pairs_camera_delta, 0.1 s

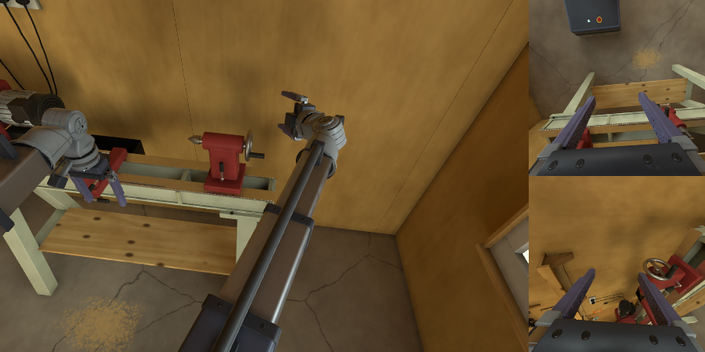R 55 -185 802, -34 -41 85, -9 91 40, 80. L -416 62 746, -5 70 71, -99 -11 4, 80. Camera 1678, 5 -70 -71

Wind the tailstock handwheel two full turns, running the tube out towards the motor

R: position x=-2 y=+19 z=+20 | L: position x=-2 y=+19 z=+20
